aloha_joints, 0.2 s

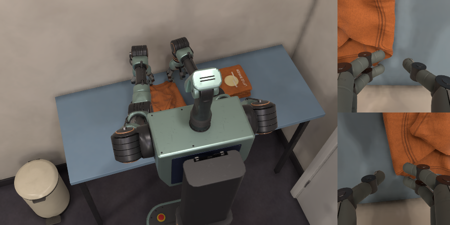R joints 46 -16 52 -10 -99 -80, 630 -84 84, 0 2 -100, 0 100 2, 26, tips 0 -22 146, 12 21 147, -12 21 147. L joints 46 -15 53 -10 -99 -81, 630 93 84, 0 -2 -100, 0 100 -2, 26, tips 0 22 146, 12 -21 147, -12 -21 147. Torso joints 746. Base. Camera -541 257 1616, 53 -14 -84, -24 -97 1
[0.795, -0.266, 0.923, -0.166, -1.726, -1.407, 0.21, 0.000, 0.022, 0.146, 0.012, -0.021, 0.147, -0.012, -0.021, 0.147, 0.798, -0.278, 0.916, -0.173, -1.721, -1.395, 0.21, 0.000, -0.022, 0.146, 0.012, 0.021, 0.147, -0.012, 0.021, 0.147, 0.746, 0.000, 0.000, 0.000]

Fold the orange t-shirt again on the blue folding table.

[0.775, -0.272, 0.965, -0.177, -1.743, -1.412, 0.21, 0.000, 0.022, 0.146, 0.012, -0.021, 0.147, -0.012, -0.022, 0.147, 0.779, -0.288, 0.954, -0.193, -1.739, -1.399, 0.20, 0.000, -0.022, 0.146, 0.012, 0.021, 0.147, -0.012, 0.021, 0.147, 0.746, -0.025, -0.005, 0.005]
